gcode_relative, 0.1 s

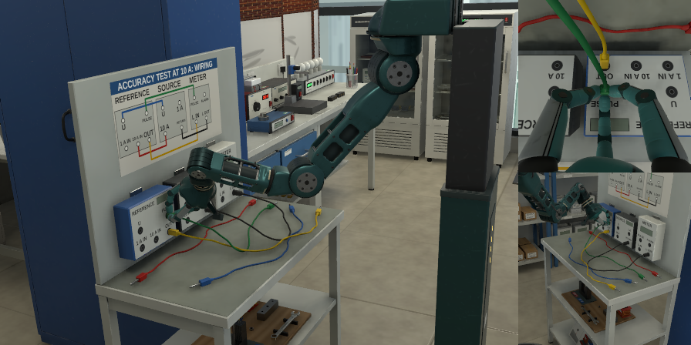R 645 171 930, 76 -5 -65, 38 85 38, 9, tips 0 -14 151, 12 7 150, -9 5 152. Base. Camera -274 1486 1535, 42 -86 -30, -90 -43 -5

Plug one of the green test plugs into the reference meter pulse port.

G91 G1 X0.6 Y0.1 Z-0.6 A0.0 B0.0 C0.0 S9.5
M100 (middle) 2.8 -1.5 -3.0
